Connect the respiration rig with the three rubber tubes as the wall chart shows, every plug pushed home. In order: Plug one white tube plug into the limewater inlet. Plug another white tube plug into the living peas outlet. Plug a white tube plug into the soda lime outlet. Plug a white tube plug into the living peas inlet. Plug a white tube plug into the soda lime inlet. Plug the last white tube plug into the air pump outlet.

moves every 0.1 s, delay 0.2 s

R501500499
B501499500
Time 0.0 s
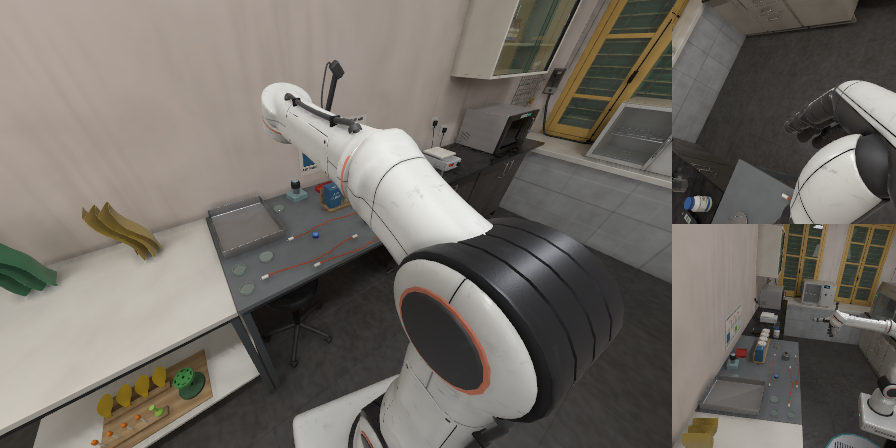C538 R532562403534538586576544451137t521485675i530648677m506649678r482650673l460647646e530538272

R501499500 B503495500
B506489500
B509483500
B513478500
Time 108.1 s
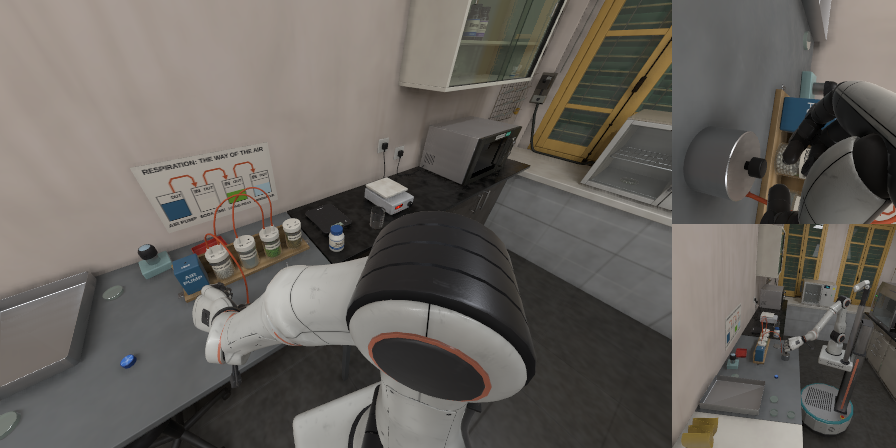C538 R428663351512568572401503513014t525542654i525591656m509562605r486557594l470555585e518539275

R502505506
hold
hold
hold
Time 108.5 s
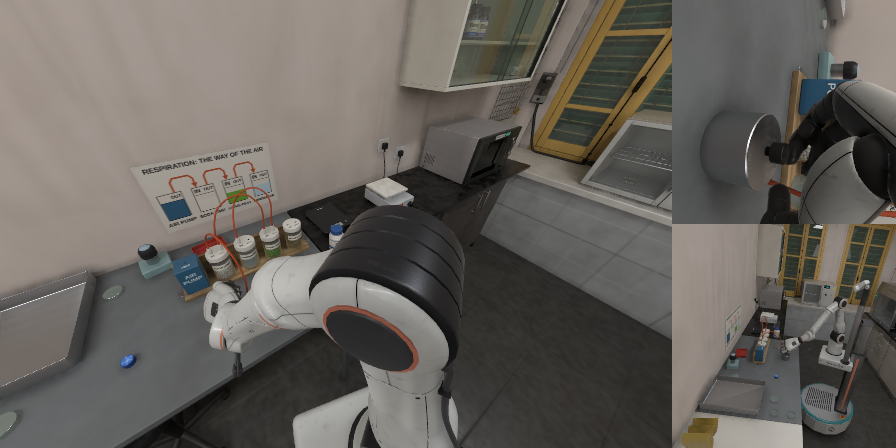C538 R430668355516571569402505518014t525542654i525591656m509562605r486557594l470555585e514540278

R501499506499501502500
R501500513498502504500
R501504517498503505500
R501508516498503504500
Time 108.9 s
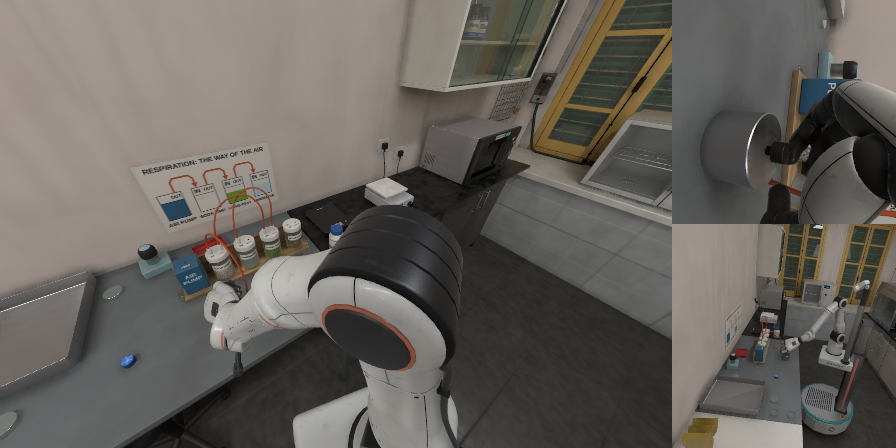C538 R430668357516572568402503519014t525542654i525591656m509562605r486557594l470555585e514540279

R501513509498502503500
R500516501
R500516497
R500512497
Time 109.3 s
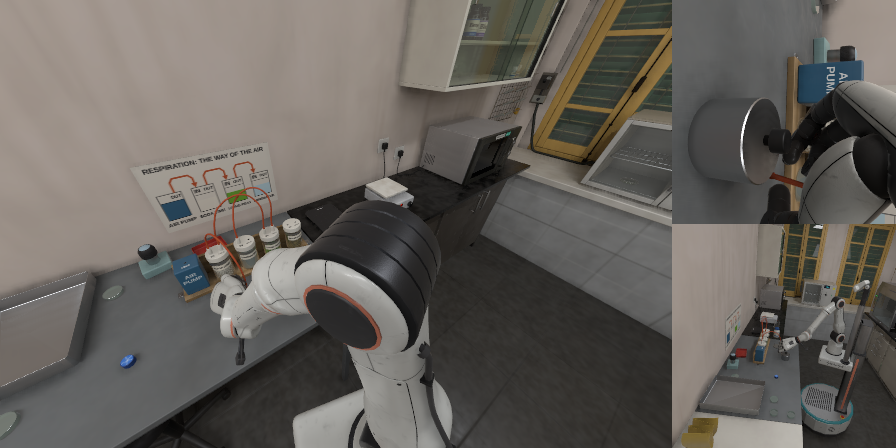C538 R430673362515575565403499523014t525542654i525591656m509562605r486557594l470555585e509542282

R501509498
R501506499
hold
hold
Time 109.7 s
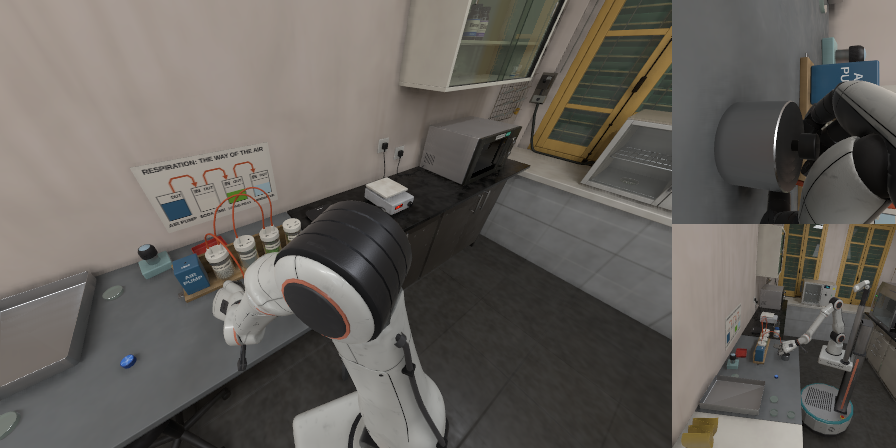C538 R429678361514574565403499522014t525542654i525591656m509562605r486557594l470555585e506543284

Rm499500501
hold
Rt500503500i500497500
Rt499505500i500495500
Ri500495500
R501499500i501495500
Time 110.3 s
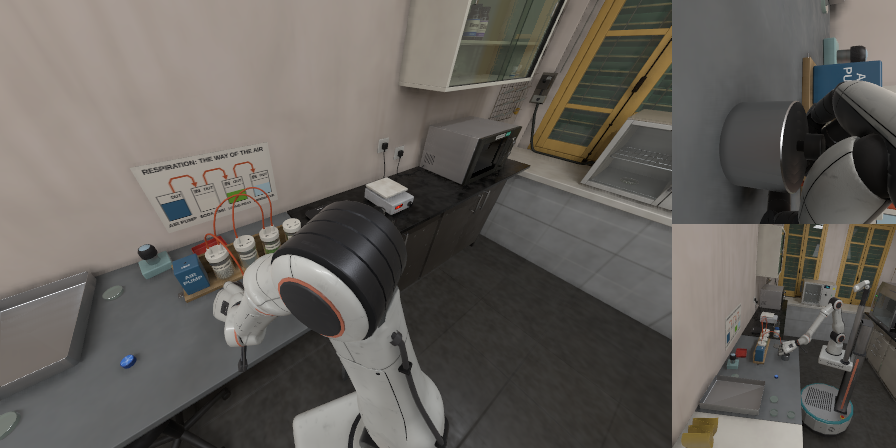C538 R429679361514575565403499522013t525543654i525591657m508562605r486557594l470555585e505543285

Rt500502501i500495500
Ri500495500
Rt500503500i500495500
Rt500504500i500494500
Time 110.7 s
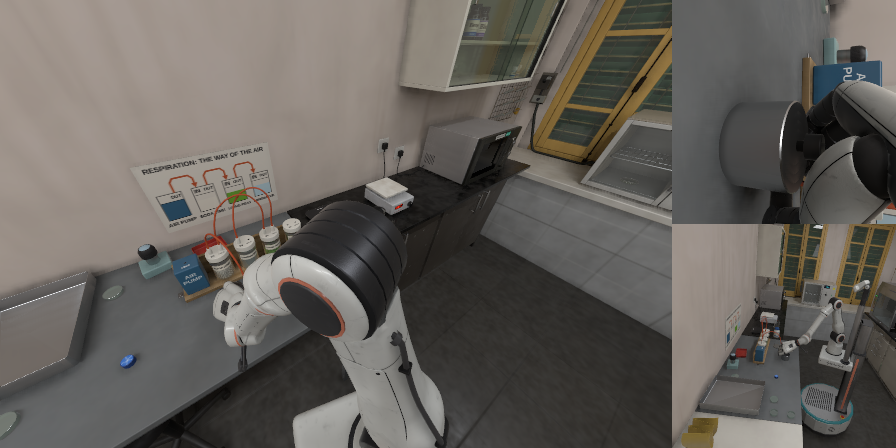C538 R429679361514575565403499522005t524547654i526585657m508562605r486557594l470555585e505543284

Rt501504500i501494500
Rt501502498i501496497
Rt501510495i502489493m500500496r500500496l500501497
Rt502517491i503483489l501500496
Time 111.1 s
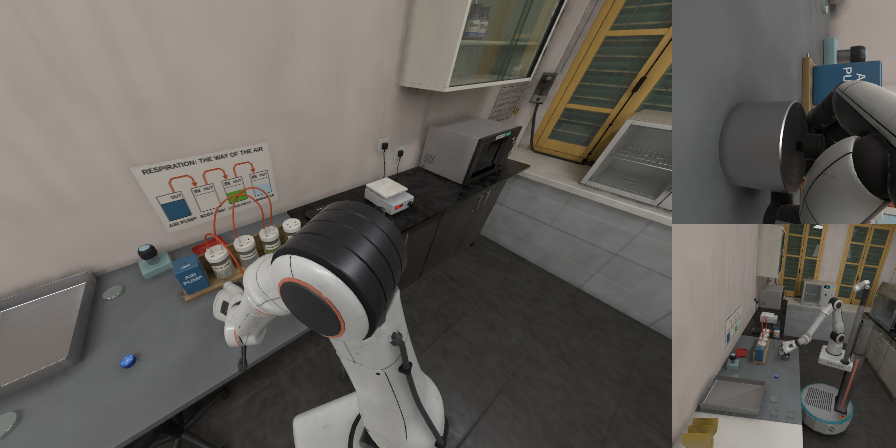C538 R429678361514574565403499522000t524550655i526581658m508562605r486557594l470555585e505543284

Rt502514493i503487492m500500495r500500496l501501496
Rt502515494i503486493m500500495r500500496l501501496
Rr500500496
Rt502510496i501490495m500500496r500501496l500501497
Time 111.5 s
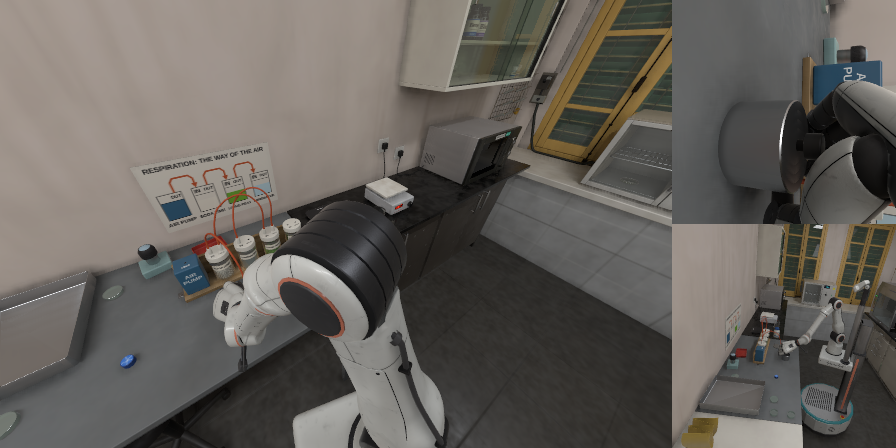C538 R429679361514574565403499522000t524551654i526579656m509562600r486557589l470556581e505543285

Rt501509496i500491495m500500496r500501496l500501497
Rm500500496r500501496l500501497
Rm500500496r500501496l500501497
Rt502509496m500501496r499501497l500501497
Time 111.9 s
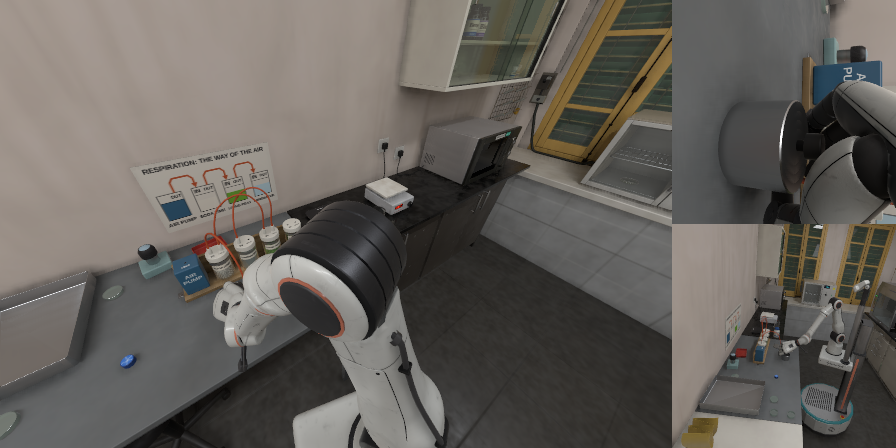C538 R429679361514574565403499522000t524551654i526579657m509562595r486558584l470558576e505543285

R501499501
Rm500502498r499502498l500501498
hold
hold
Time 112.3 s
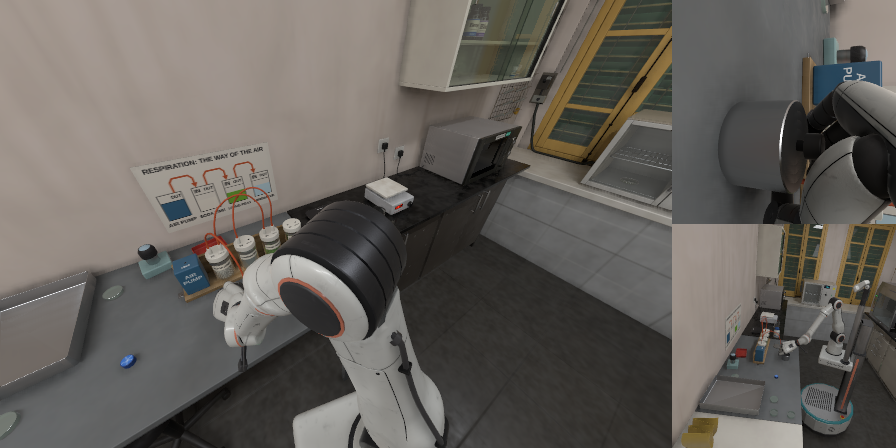C538 R429679362514574565403499522000t524551654i526579657m509563590r486559581l469559573e505543285

R501484501
R500468503501500500500
R495456504502498501500t501510495i502490495r500501499
R489453504503497501500
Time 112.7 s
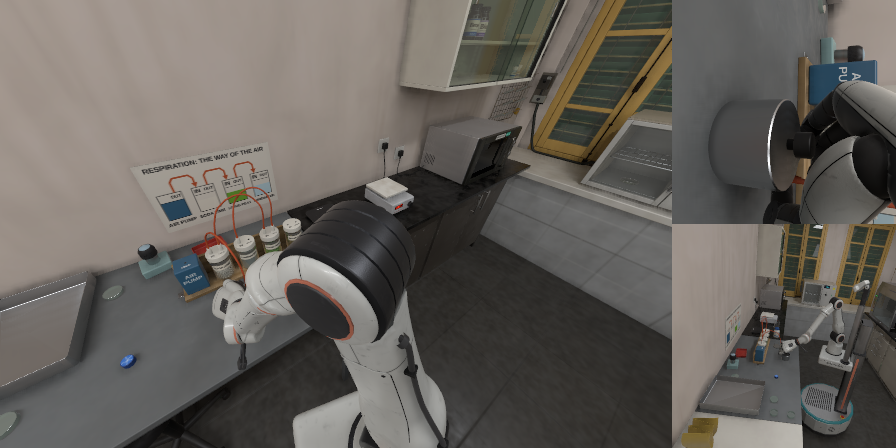C538 R429674362514574566402499522000t524551654i526579657m509564589r485560580l469559572e507543284

R482452505505496502500t502512495i503488494
R477453504506495503500i502489494m500500499
R472456504507495503500i502488494
R468459505508495503500t502514493i502486492
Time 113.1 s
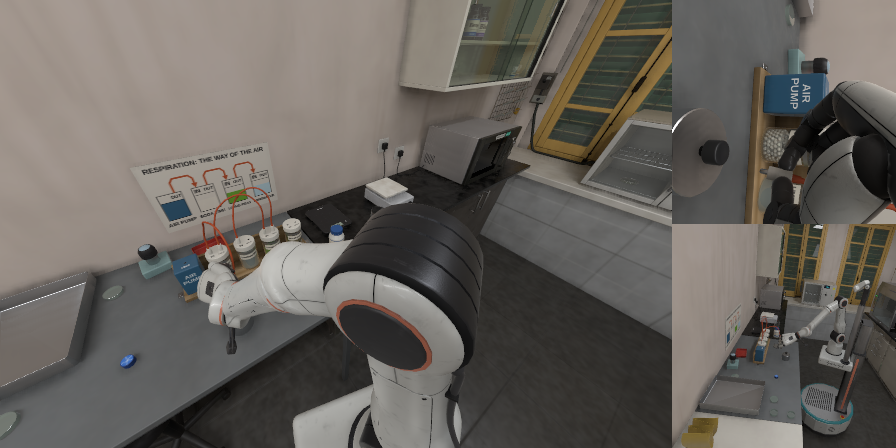C538 R423654364509570570402496517000t524551654i527579657m509564589r486561579l469559572e517539277

R465465506508495502500t502512495i502488494
R462468508508495501500t502514493i502486492
R459473512508495501500t502516492i502484491
R457478514507495501500t503519491i503483490
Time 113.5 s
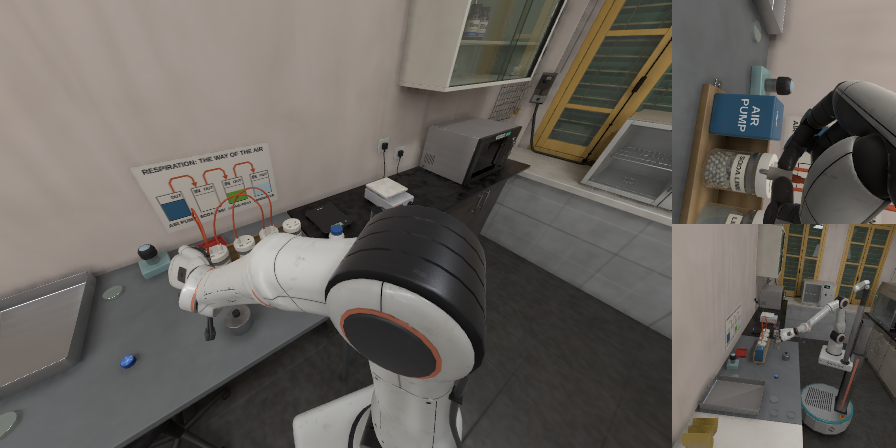C538 R407637367502562578401492509000t524551654i527579657m509564588r486561579l469559572e518539276

R456484515507496501500t503520490i504481489
R459490515506497500500
R465494514505497500500t503521489i500480488
R471496513505497501500
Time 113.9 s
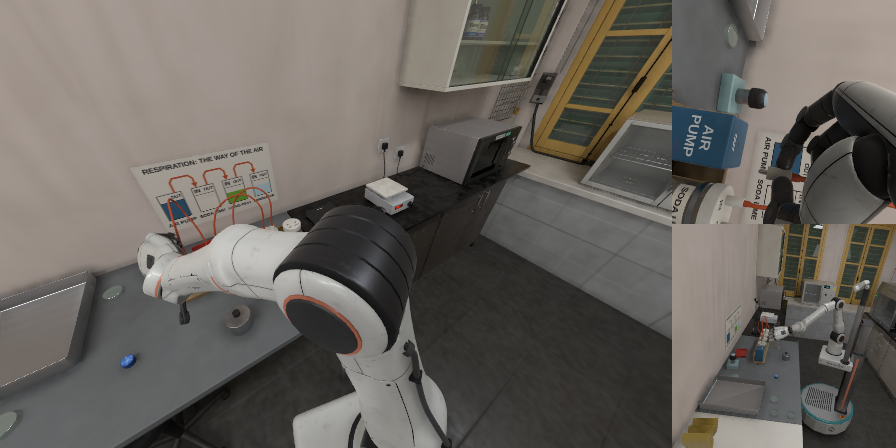C538 R388629374498554584400492503000t524551654i528579656m509564588r486561579l469559572e507542281

R480497509504497501500
R486498506503498501500
R494498503
Rt504520490i501482490
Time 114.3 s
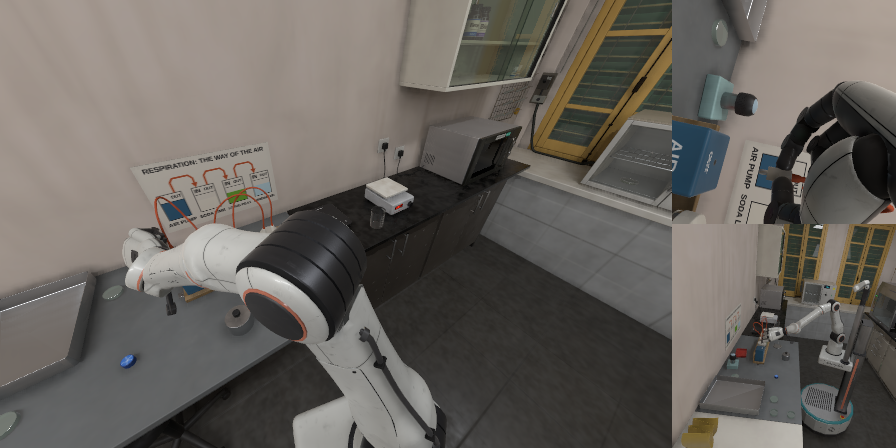C538 R377628379496549587400492499000t524551654i529578656m509564588r486561579l469559572e497547285

Rt504518491i501484491
Rt503514494i500488494m500501499r500501498l500501499
Rt503510496i502491496r500501499
R501499500t502510495
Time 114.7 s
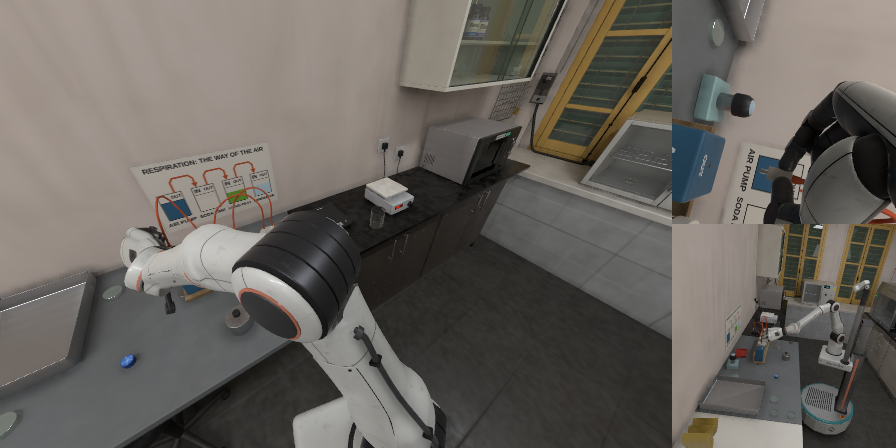C538 R375628380495549587400492499000t524551655i526579657m509564588r486561579l469560572e496547286

Rm500499501l501499501
hold
R501499499
hold
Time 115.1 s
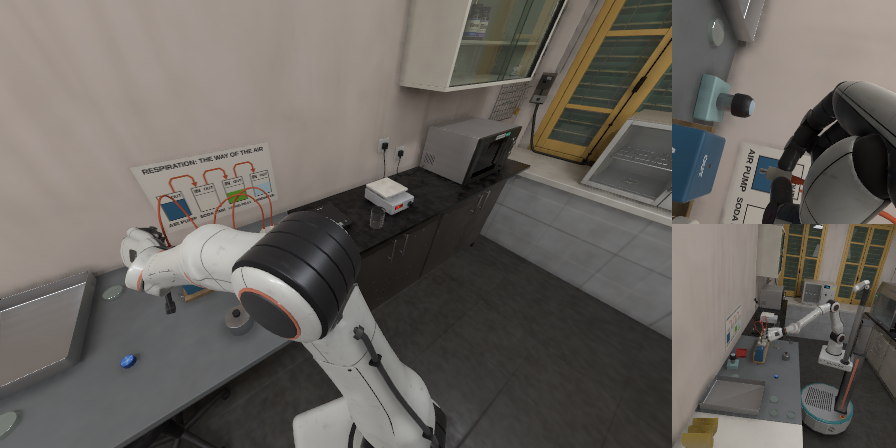C538 R375628380495549587400492499000t525551655i526579657m509564588r486562578l468560571e496547286

hold
R501504503499499499500
R500511508498498497500
R499517510498498496500
R499519510498498496500t502512495i502489494r500500501
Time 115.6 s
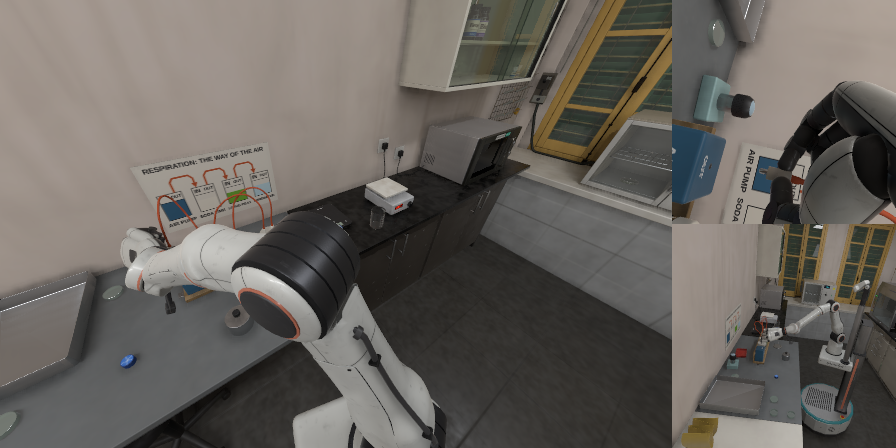C538 R375628380495549587400492498000t525551654i526579657m509564589r486562579l469560572e495548287

R499518506t502514493i502487492
R500516504499499499500t502516492i502485491
R501512502t503517492i503484491
R502508501t502513495i502488494m500501499r499500499
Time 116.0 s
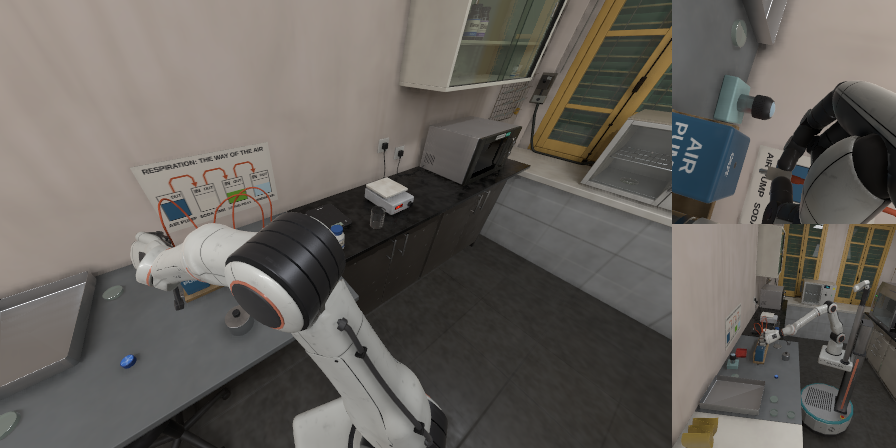C538 R374638384495552585400498496000t525551654i526579657m509564589r486562579l469559572e491551291

R502504500t502510496i501491495
Ri498490494
R501499499m500500501
R501499499
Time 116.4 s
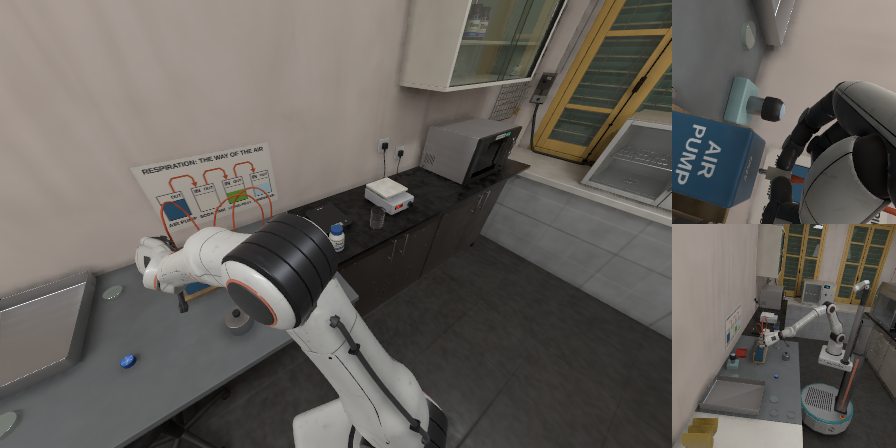C538 R374642385495552585400498496000t525551655i527579657m509565588r485561579l469559572e490552291

Ri501490495m500499501
Rt501510495
hold
hold
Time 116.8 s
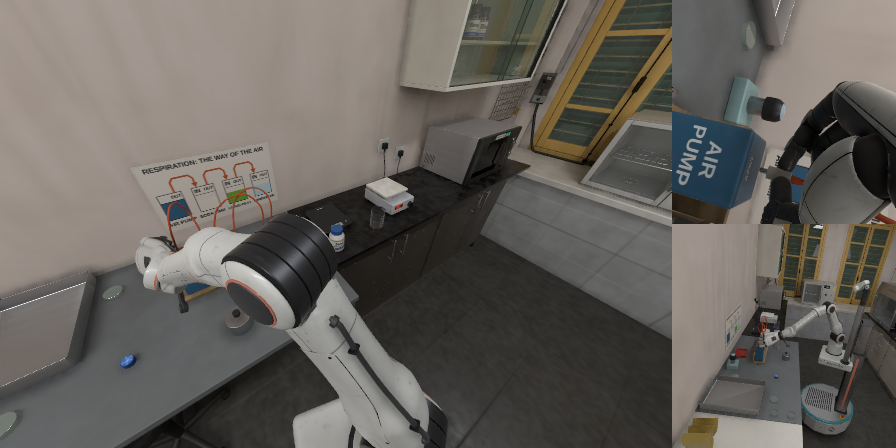C538 R374642385495552585400498495000t526551655i526579657m509564589r485561579l469559572e490552291

hold
hold
hold
hold
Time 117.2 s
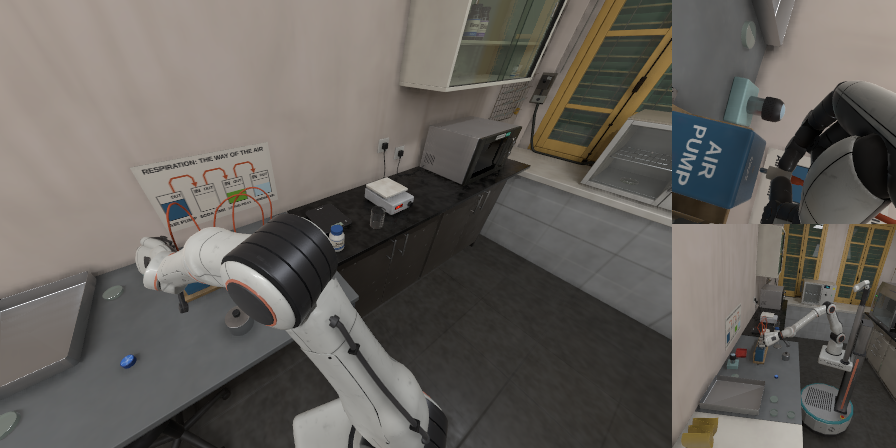C538 R374642385495552585400498495000t526551654i526579657m509564589r485561579l469559572e490552291

R502502500504500501500
R502504499507501502500
R502505498t501511495i502489494
R501502499t501513494i503487492
R501503499501499500500t501515493i503485491
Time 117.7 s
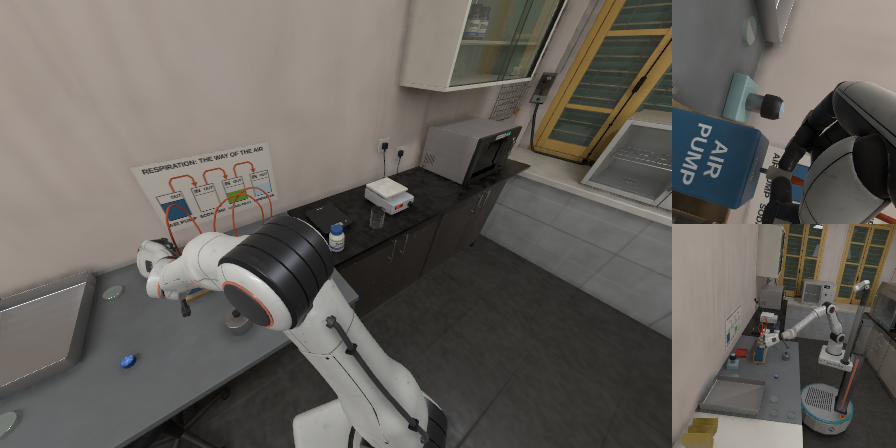C538 R374643385495547588400496496000t526551654i526579657m509564589r485561579l469559572e488553291

R501504499t501511495i502489494m500500499
R502504499500500500500t501510496i502491495
R502503500t502512495i503488494
R501503500t502514494i503486492m500500501
